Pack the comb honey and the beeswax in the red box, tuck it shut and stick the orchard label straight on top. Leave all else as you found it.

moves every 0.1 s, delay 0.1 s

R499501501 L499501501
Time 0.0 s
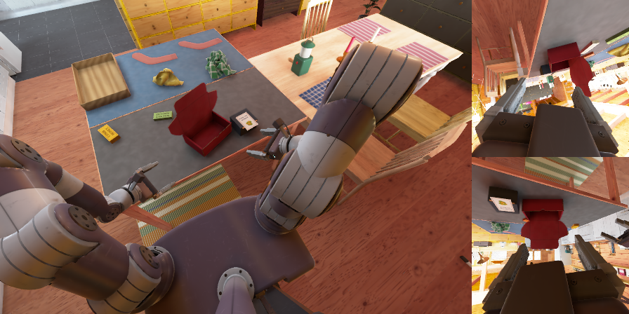C560 R519641349438559551445514417094e543541305 L427664328544552573438459567094e399566288

R499502501 L497502502500500501500
L491506504501500504500
L481511509502501511500
R499501502 L468516513503501518500
L456521516504502524500e491506498
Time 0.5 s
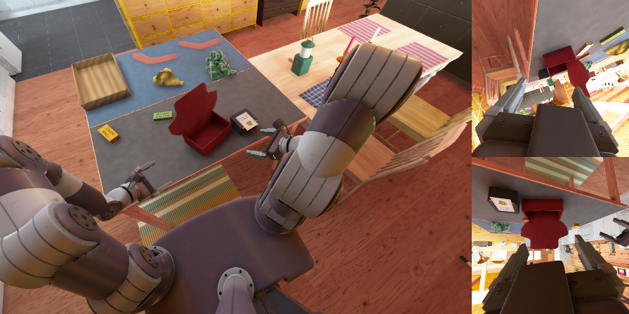C560 R519641349438559551445514417094e543541305 L421667331539555574444450566094e399567288

L444524518504503530500e488508500
L434526518502504536500e488509499
L425526517500504540500e487511499
L419526514497505541500e485513499
L416524510493505542500e485514499
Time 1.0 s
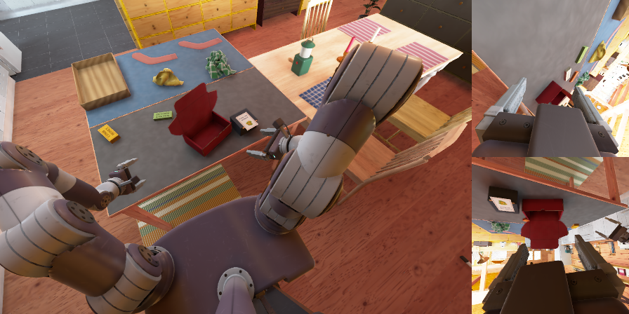C560 R519641349438559551445514417094e543541305 L387679340506565576491425565094e392574290

L417522505490506541500
L420519500486506538500
L424517496484506535500
L432515493483506530500
L440513491483506525500e489513496
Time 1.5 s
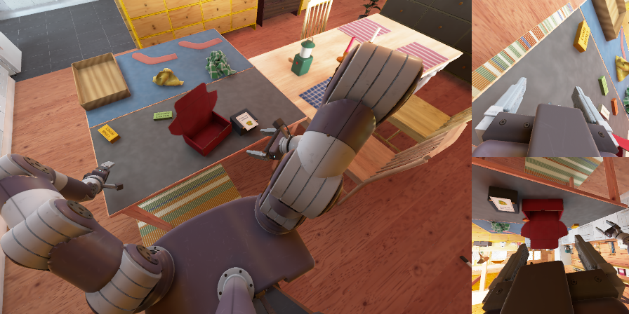C560 R519641349438559551445514417094e543541305 L344689341467570563546454576094e385585290

L449510490483506521500e490510496
L458509491484505517500e492509497
L467508492487504513500e493507496
L475506494490503509500
L483505496493502506500
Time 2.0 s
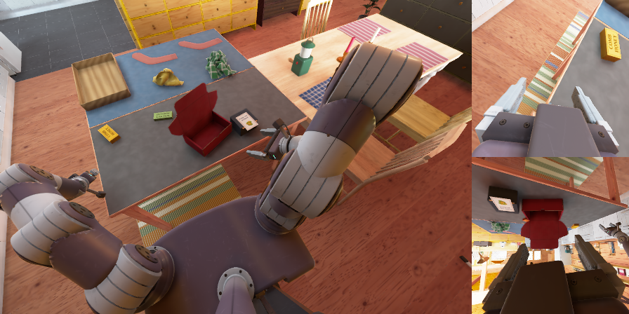C560 R519641349438559551445514417094e544542305 L321694336450572548564493577094e379595289

L491503498496502504500
hold
hold
hold
hold
L499502502
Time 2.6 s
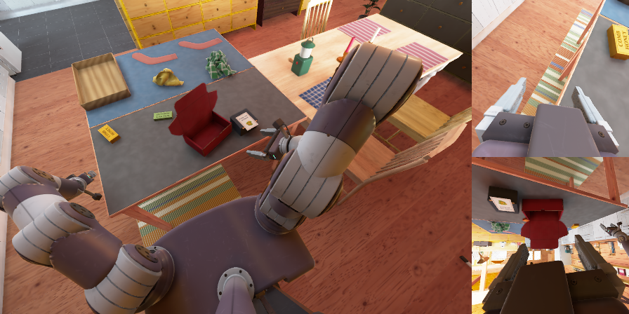C560 R519641349438559551445514417094e544542305 L318694335447572546566500576094e378597289

L498503503
hold
hold
hold
B502499500
B509495500
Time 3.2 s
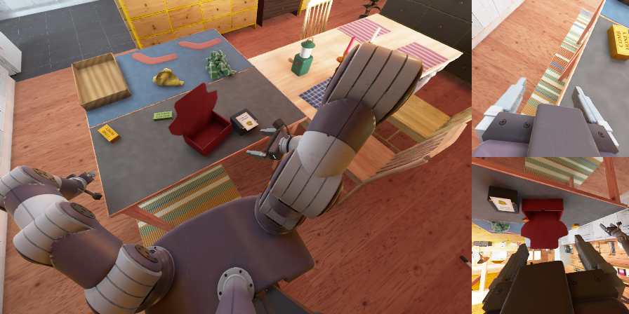C560 R519641349438559551445514417094e544542305 L317695335447572546565500576094e378597289

B519490500
B529485500
B538480500
B545476500
B551473500
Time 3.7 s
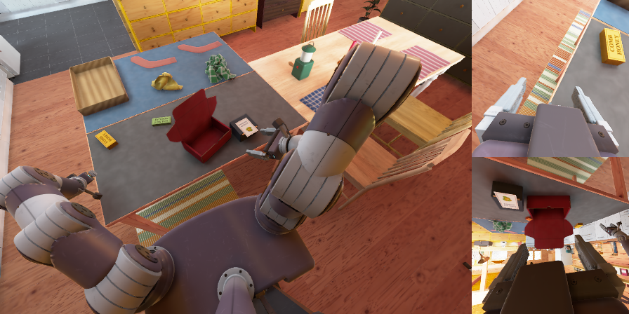C559 R519641350438559551445514417094e544542307 L317695336447572546565500576094e379598291

B555471501
B557470501
B556470500
B554472500
B549474500
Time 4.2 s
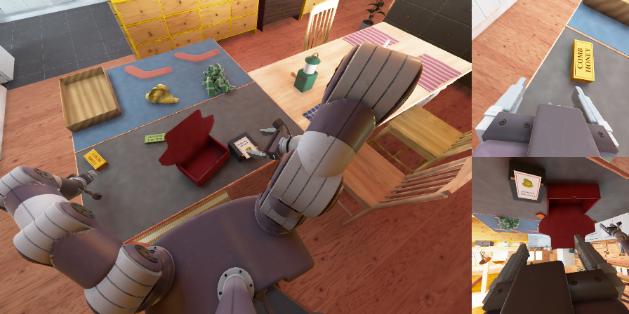C560 R519641349438559551445514417094e544542305 L317695335447572546565500576094e379597289

R499501500 B543477500
B536481500
B527486500
L499502500 B517491500
hold
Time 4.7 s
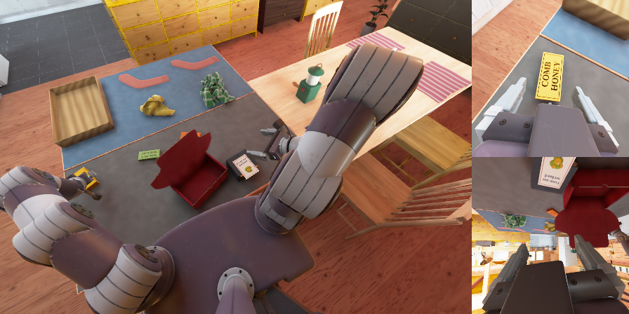C560 R519641348438559551445513417094e543542302 L317695334447572545565500576094e378597287

hold
hold
hold
hold
hold
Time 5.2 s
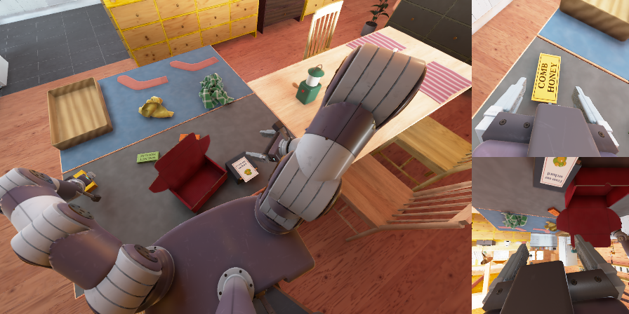C560 R518641346438559551445514417094e542541301 L316695332447572546565500576094e377597286

hold
hold
L489507506500500500479
L479512512
L475517514500499499500
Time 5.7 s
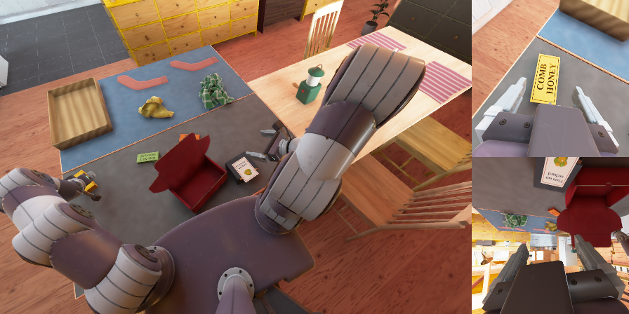C560 R518641346438559551445513417094e541541301 L315695333447572546565500576090e376599285

L476519514
L484519509
L492518504
L495512501
hold
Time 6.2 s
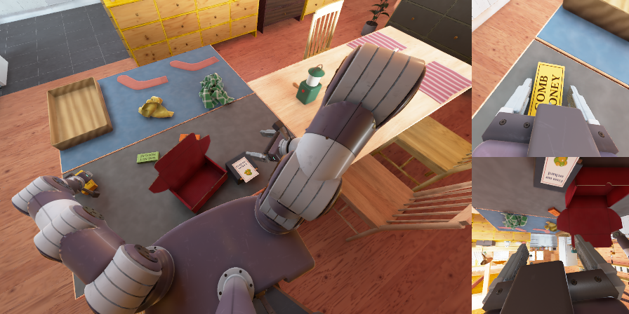C560 R519641346438559551445514417094e542541300 L307704338447572545565500576073e375613286

hold
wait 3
L496503501
L494503501
L494503501
L495503501
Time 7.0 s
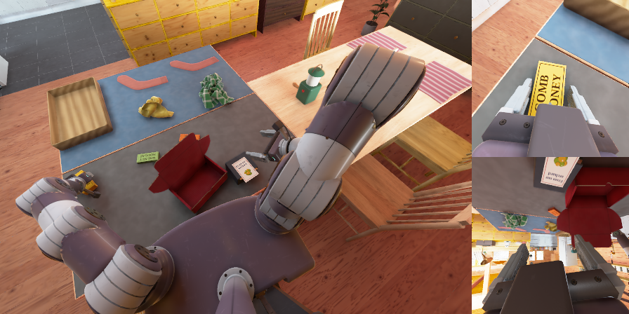C560 R518641346438559551445514417094e542541300 L306705338447572545564500576073e375615286

hold
hold
L496502501500500500494
hold
L496503501500500499494
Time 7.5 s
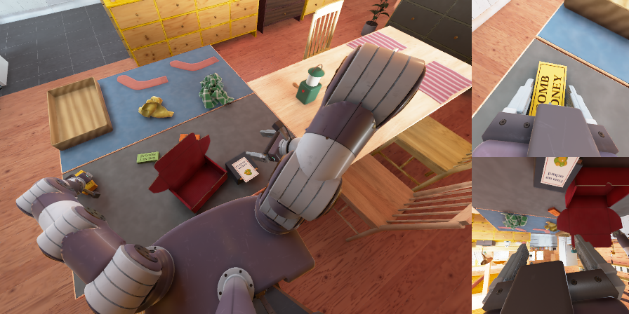C560 R518641346438559551445514417094e542541300 L306705338447572545564500576067e375615286

hold
L496503501500500500494
hold
L497503501500501500494
hold
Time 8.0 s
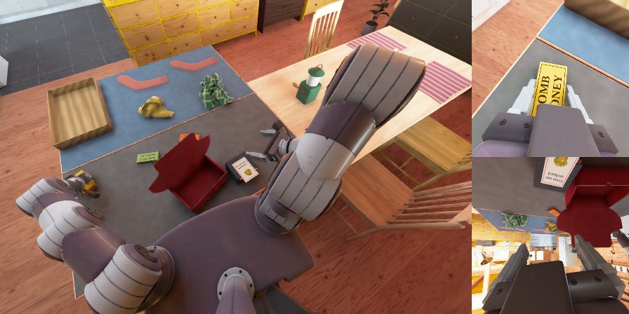C560 R518641346438559551445514417094e542541301 L306705338447572545564500576058e375615286

hold
hold
L496490501
L500479500500501500500
L515474495500505500500
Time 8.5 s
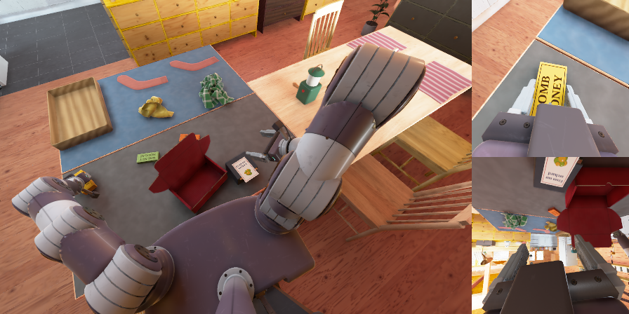C560 R518641346438559551445514417094e542541300 L306702338447572545565500576057e375613286

L532478488500509499500
L542482484500511499500
L545487483500513500500
L546490483500513500500
L546491483500513499500
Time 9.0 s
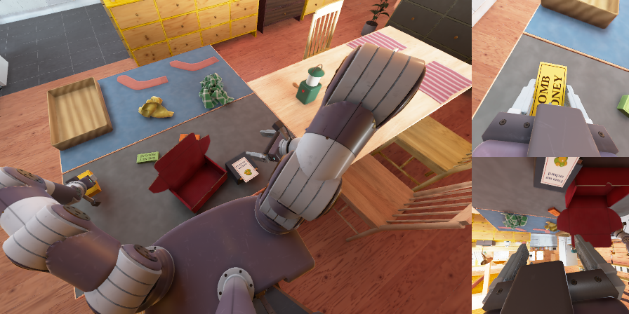C560 R518641346438559551445513417094e542541301 L327691330456572554578501563057e376592283

L547491483500513499500
L547491482500513499500
L547491481501513500500
L547491480501513500500
L546492480500513499500
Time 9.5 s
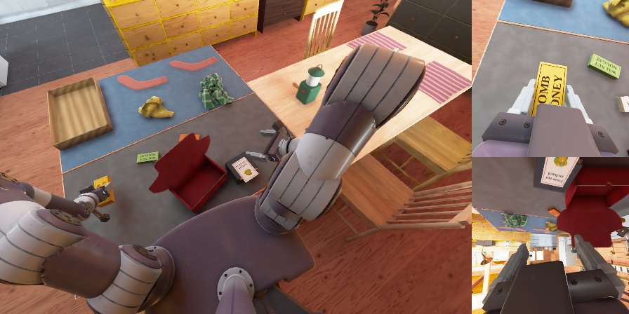C560 R518641346438559551445513417094e542541301 L353686319470572563591501543057e380579277

L546494479500513499500
L546494477500513499500
L545495475501513500500
L544496474501513500500
L543497473500513499500
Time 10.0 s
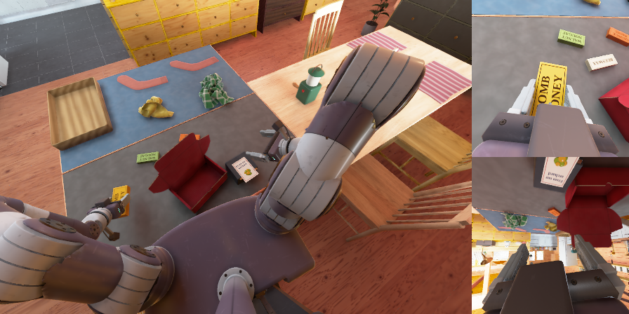C560 R518641346438559551445513417094e541541301 L379682306486572568598501520057e381573269

L543498471500514499500
L543500471501514499500
L546500477501515499500e495508477
L549500485500516500500e498508489
L550501498500517500500
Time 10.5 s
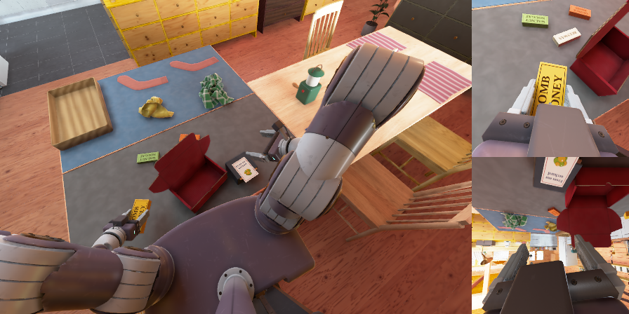C560 R518641346438559551445513417094e542541301 L404681291505572569600500493057e379575255

L550501511500518499500
L545501522499517500500
L540501530500516500500
L535501535500515500500
L532501538500514500500
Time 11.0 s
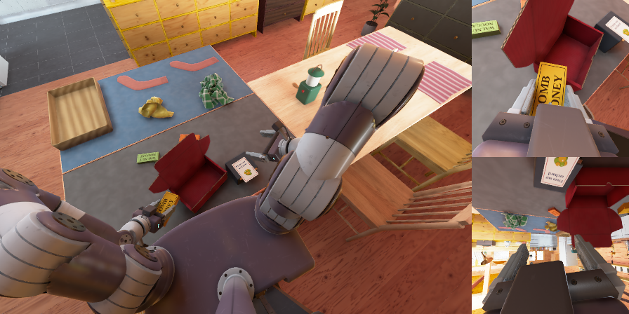C560 R518642346438559551445514417094e542541301 L429682301526573564593500463057e388578276

L530501541501513499500
L530501541501513499500
L529500541500513499500
L527500540500512500500
L522500533501509500500
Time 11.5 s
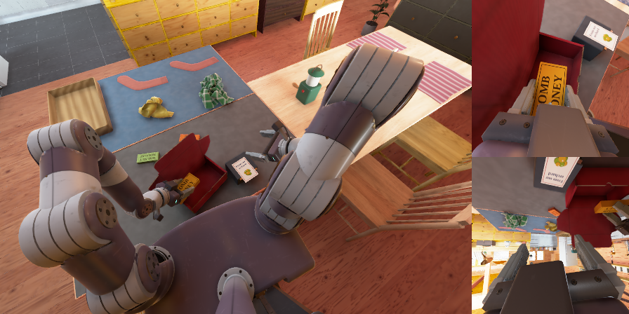C560 R518642346438559551445514417094e541541301 L447682323541573555581500441057e415574300

L515500523501506499500
L506500512500504499500
L500500505
hold
hold
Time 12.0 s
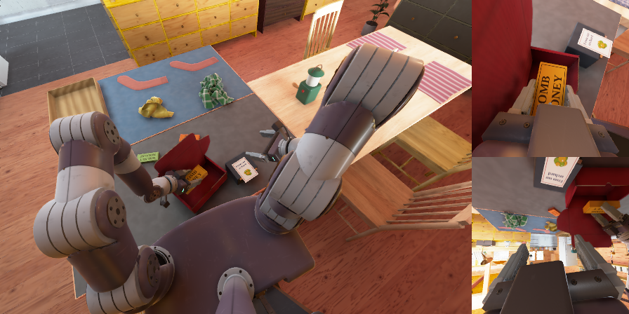C560 R518641346438559551445514417094e541541301 L453682331545572552576499435057e423572304

hold
hold
L499500500
L500500500
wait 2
L502510501501500500500
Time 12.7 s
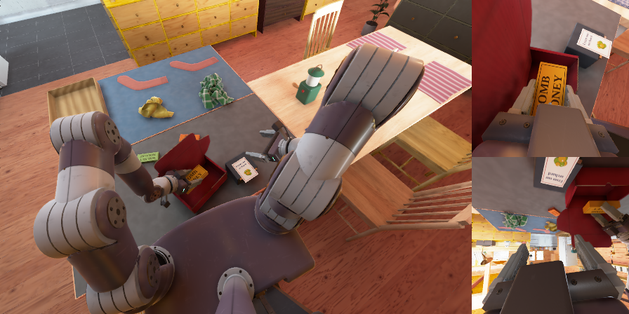C560 R518641346438559551445513417094e541541301 L453681331545572552576500435057e424572304

L504521501501499500500
L503532501
L500538501
L498537500
L498531499
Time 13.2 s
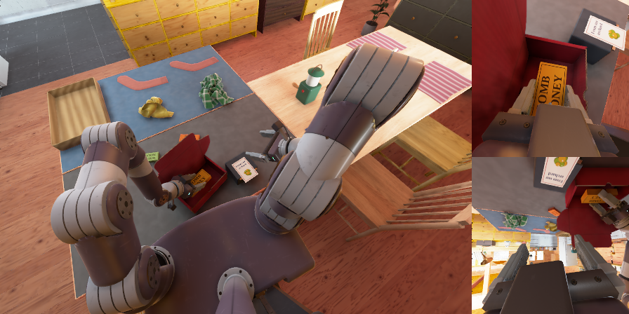C560 R518641346438559551445514417094e541541301 L455696332545572553576500435057e425586309

L498523499
L498515499
L498507500
hold
L499501500
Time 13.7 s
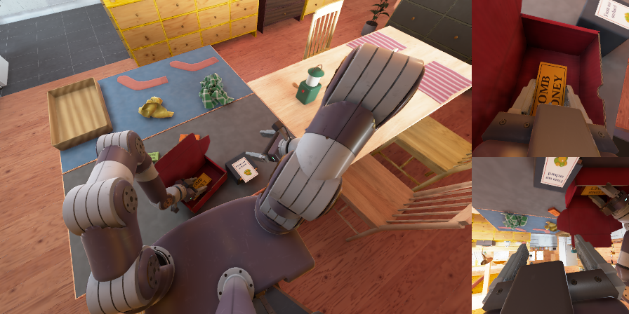C560 R518642346438559551445513417094e541541301 L455705331545572553576500435057e424597312

hold
hold
hold
L498501501500500500516
hold
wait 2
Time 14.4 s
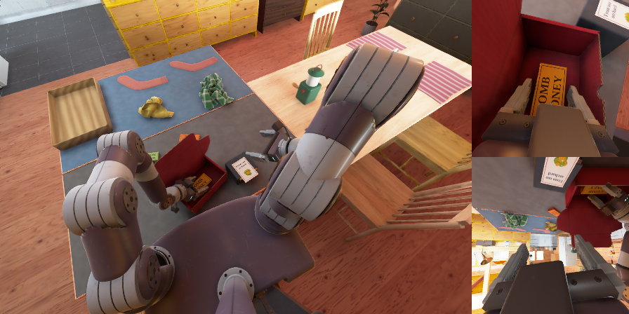C560 R518642346438559551445513417094e541541301 L455705331545572553576500435073e424597312

L499495500
L499483500
L498470500
L497458498
L491461489500501500500
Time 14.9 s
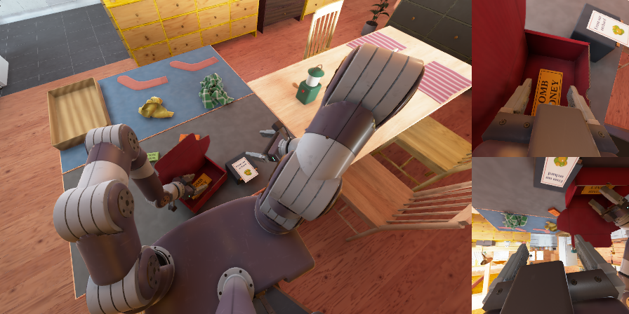C560 R518642346438559551445513417094e541541301 L455694331545572553576500436073e425588310

L481475474500502500500
L472489463500502499500
L469497459500502499500
L469500458500503500500
Re505501501 L470501458500503500500e451502466
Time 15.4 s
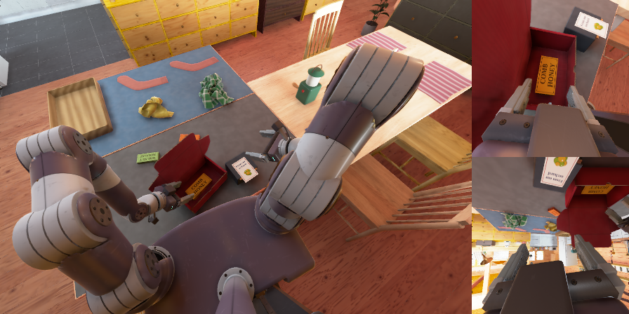C560 R518641346437559551445513417094e541541301 L443684314546572552574501433073e409576298

L467502461499503499500
L462502467499503499500
L456502477500503500500
L451503489499503500500
L449503503499504500500
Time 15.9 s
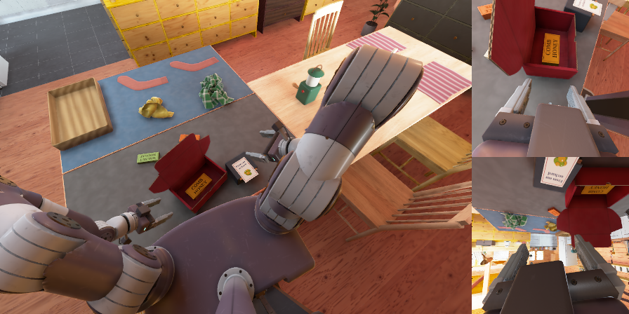C560 R518642346437559551445513417094e542542301 L422684297549572550571501429073e382576275

L451503516499503500500
L455504527499503500500
L460504534499503501500
L467506540500502501500
L475508545500502500500
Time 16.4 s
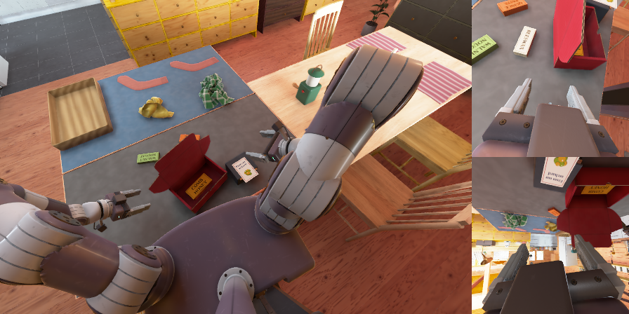C560 R518642346438559551445514417094e542542301 L399685309551573545566500425073e378576275

L487511548500503500500
L500514549500503501500
L511515548
L519516546501501501500
L524516543501502500500
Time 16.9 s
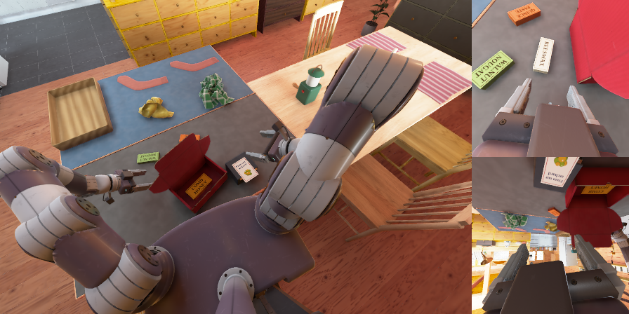C560 R518642346438559551445514417094e542542301 L398690335553574542563500422073e384585291

L526516542500502500500
L523515537
L517512528501501500500
L510508517
L503505507
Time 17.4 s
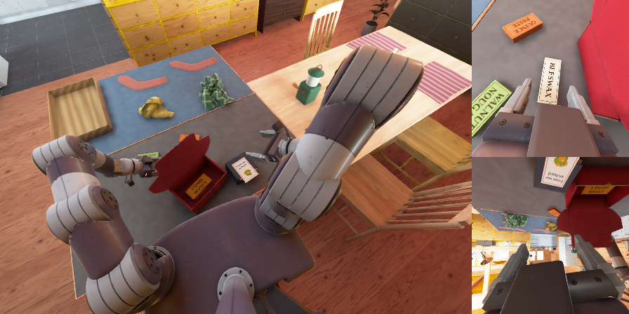C560 R518642346438559551445513417094e541542301 L411697354554574540559500420073e394594305

hold
L499502501
hold
L503505503500500500494
L510511508
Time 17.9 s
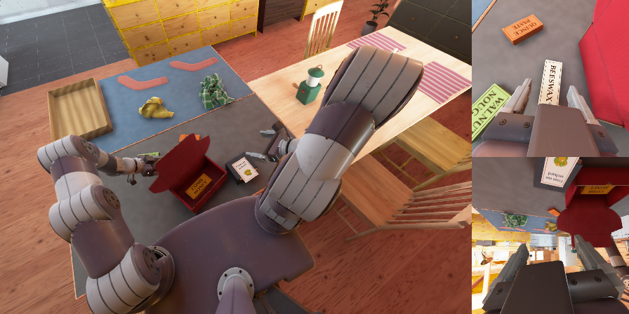C560 R518642346438559551445514417094e542542301 L412697355554573541560501420071e396595306

L516517511499500500494
L518521512
L513522510500499500494
L506521505
L500515502501500500494
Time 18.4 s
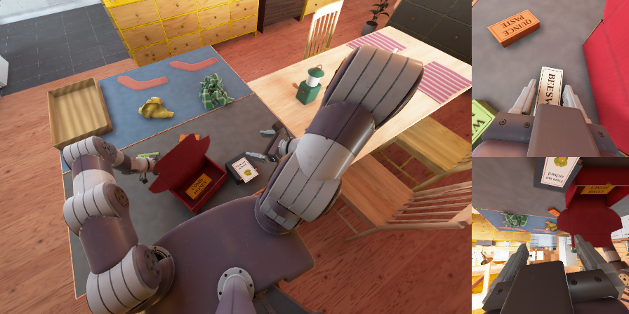C560 R518642346438559551445513417094e541542301 L420707360554574540560500420055e401602310

L499508501
L498504501500499500494
hold
L499504501499500500494
hold
hold
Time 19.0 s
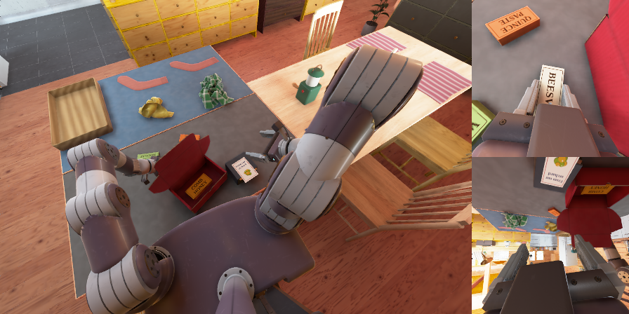C560 R518642346438559551445514417094e541542301 L420709360554573541560501420046e401605311

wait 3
R499508494496499498500 L498492500
R501515487492498495500 L496480497
R505520480488497493500 L488475484500500500500
R509523475485496491500 L480477469500499500500
R512524474485496488500 L475482462500498499500
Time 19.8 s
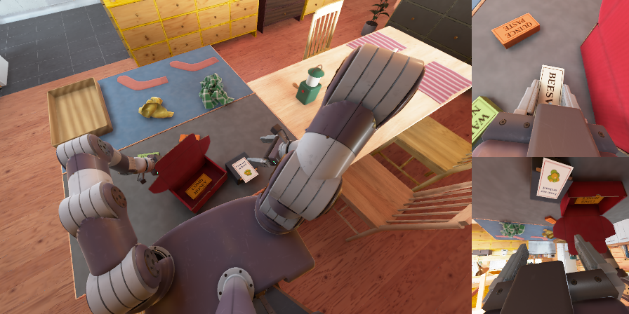C560 R520647340440568542448507415094e542541301 L418701357553574541561501420045e400597309

R515524475486496487500e502501499 L473486459
R519522477487497485500 L472488458500499499500
R523520479488498484500 L472489458500498500500
R527518481489498483500e505500504 L473489457499498500500
R530517485491498482500e503501502 L475489457499499500500
